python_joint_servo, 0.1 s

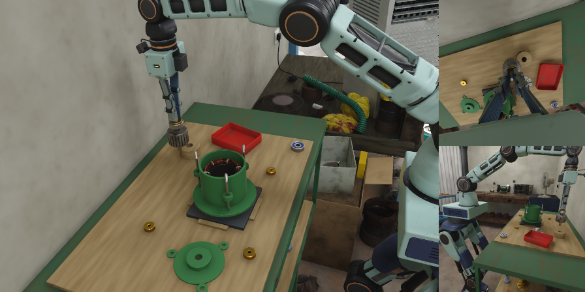R joints -6 51 -19 47 15 84 -9, 679 -26 186, 0 0 -100, 0 -100 0, 11. Torso joints 375. Base. Camera 203 735 683, 35 -75 -57, -92 -37 -7
arm.servo_j([-0.097, 0.887, -0.338, 0.825, 0.262, 1.460, -0.152])
arm.gripper.move(0.011)
torso.move(0.375)
base.move(0.000, 0.000, 0.000)

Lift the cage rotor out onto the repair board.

arm.servo_j([-0.062, 0.879, -0.337, 0.836, 0.260, 1.457, -0.188])
arm.gripper.move(0.000)
